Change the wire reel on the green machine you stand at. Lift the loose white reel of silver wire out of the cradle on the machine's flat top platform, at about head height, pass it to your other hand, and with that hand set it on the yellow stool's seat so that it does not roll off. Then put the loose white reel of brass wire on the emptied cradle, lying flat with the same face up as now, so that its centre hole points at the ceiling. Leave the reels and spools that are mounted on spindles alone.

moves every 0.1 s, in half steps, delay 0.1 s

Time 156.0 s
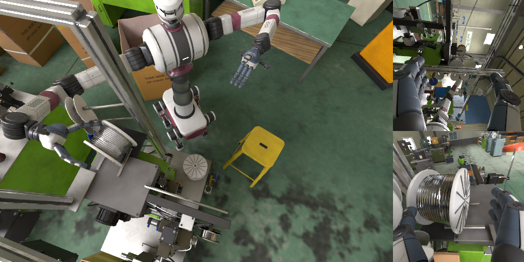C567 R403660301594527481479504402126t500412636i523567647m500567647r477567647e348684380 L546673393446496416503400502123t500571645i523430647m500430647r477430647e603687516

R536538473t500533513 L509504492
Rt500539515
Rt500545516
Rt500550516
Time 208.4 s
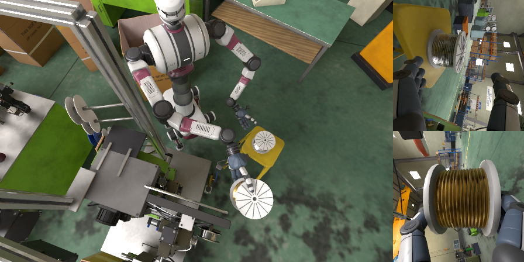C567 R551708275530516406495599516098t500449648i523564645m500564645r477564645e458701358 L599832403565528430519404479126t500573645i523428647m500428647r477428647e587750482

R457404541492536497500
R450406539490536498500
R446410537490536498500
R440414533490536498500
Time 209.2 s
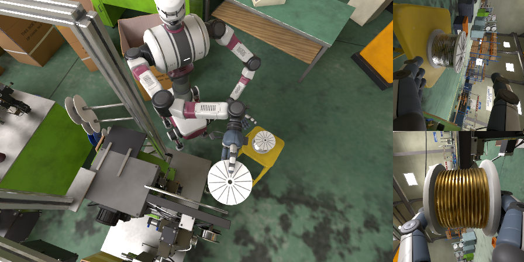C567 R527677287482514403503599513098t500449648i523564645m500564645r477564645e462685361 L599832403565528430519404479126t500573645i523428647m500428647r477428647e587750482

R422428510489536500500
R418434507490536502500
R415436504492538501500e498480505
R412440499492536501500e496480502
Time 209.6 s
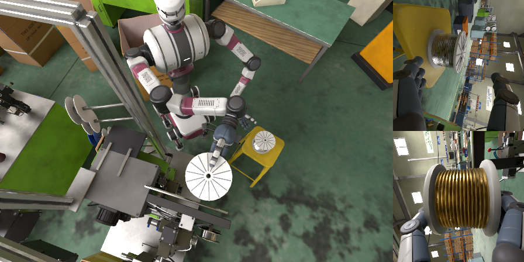C567 R511665288458512410506599511098t500449648i523564645m500564645r477564645e461678362 L599832403565528430519404479126t500573645i523428647m500428647r477428647e587750482

R413446496493536503500e491476504
R412450493491536504500
R412454493493536503500
R411458495493536503500
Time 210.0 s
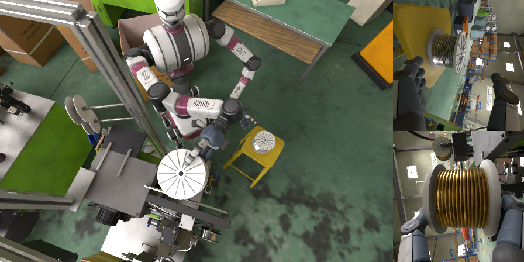C567 R494657287439512422508599509098t500449648i523564645m500564645r477564645e460673362 L599832403565528430519404479126t500573645i523428647m500428647r477428647e587750482

R416464497493534503500
R433472501493526505500e489466505
R449478503495520504500e489458509
R455478507494520502500e494468511
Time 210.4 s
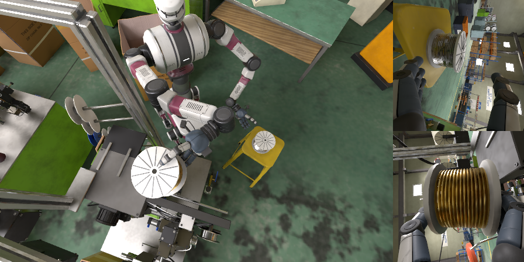C567 R477652285422512438510599507098t500449648i523564645m500564645r477564645e458668363 L599832403565528430519404479126t500573645i523428647m500428647r477428647e587750482

R453480507494520502500e498476510
R439482509497524503500e497478508
R424482511497530503500e498480510
R418482516497534503500e498480510
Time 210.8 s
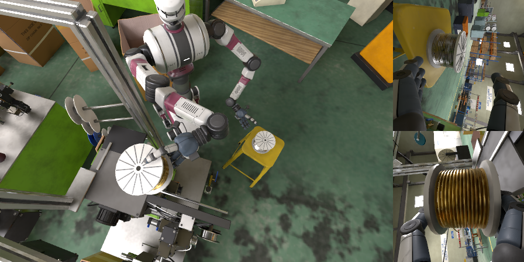C567 R464651285413512453511599505098t500449648i523564645m500564645r477564645e457662365 L599832403565528430519404479126t500573645i523428647m500428647r477428647e587750482

R418484523497536503500e500484509
R421488528496536502500e496482506
R421492530496536502500e492486506
R421496530498534501500e491486504
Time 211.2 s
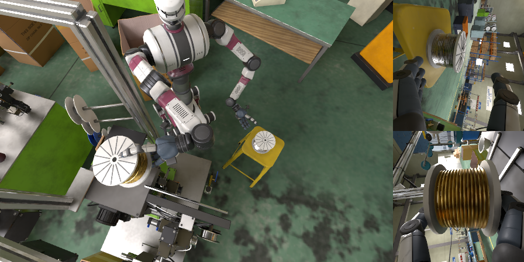C567 R446650289404514477514599502098t500449648i523564645m500564645r477564645e456658366 L599832403565528430519404479126t500573645i523428647m500428647r477428647e587750482

R424500531497534499500e488490503
R428508531498532496500e487488501
R438514527498526496500e488484503
R459522520499512494500
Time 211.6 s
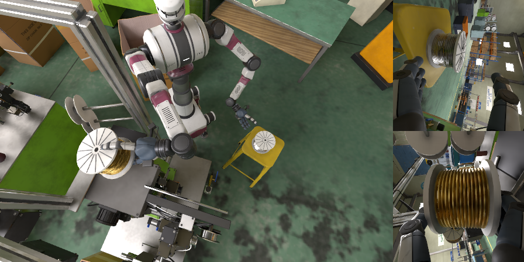C567 R430654295402519499519598499098t500449648i523564645m500564645r477564645e453655366 L599832403565528430519404479126t500573645i523428647m500428647r477428647e587750482

R478526514499500492500
R490526511499494494500
R493520509498494496500
R497508508
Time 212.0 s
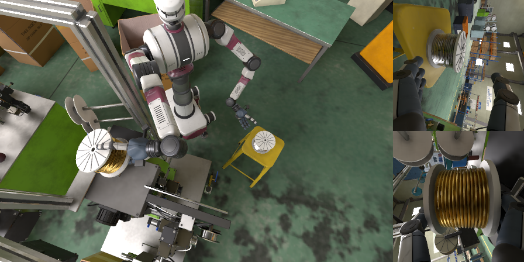C567 R424661297404527500527596499097t500448648i523564645m500564645r477564645e450647370 L599832403565528430519404479126t500573645i523428647m500428647r477428647e587750482

R500500504500498500500
hold
hold
R503492503497500497500i500478502m500479502r500479502
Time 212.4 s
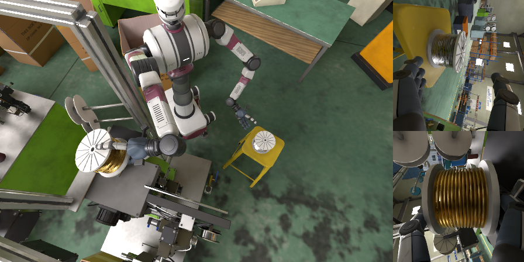C567 R424662297404528499528596499098t500447648i523562646m500562646r477562646e449645371 L599831403565528430519404479126t500573645i523428647m500428647r477428647e587750482

hold
hold
hold
hold
R503500503503500503500t500511501i500488501m500488501r500489501
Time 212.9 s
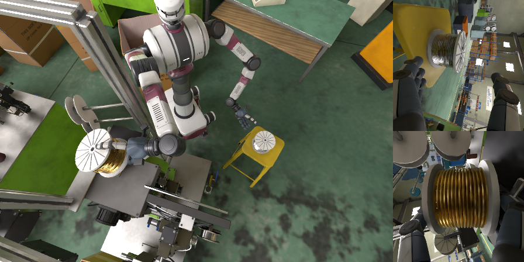C567 R424662297404529499529596497098t500447648i523562646m500562646r477562646e449645371 L599831403565528430519404479126t500573645i523428647m500428647r477428647e587750482

R503502503506500504500t500501500i500499500m500499500r500499500
R505500502504500505500t500499500i500501500m500501500r500501500
R503498503t500497500i500502500m500502500r500502500
Rt500495501i500501501m500501501r500502501
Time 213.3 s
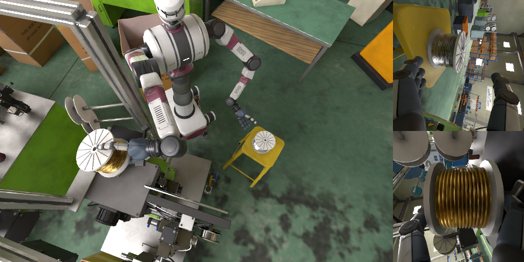C567 R424663297403525499525597499102t500446648i523568644m500567645r477565645e449646371 L599832403565528430519404479126t500573645i523428647m500428647r477428647e587750482

Rt500490500i500502502m500503501r500505501
Rt500488499i500501503m500505502r500507501
Rt500487498i500501503
Rt500489498i500498503
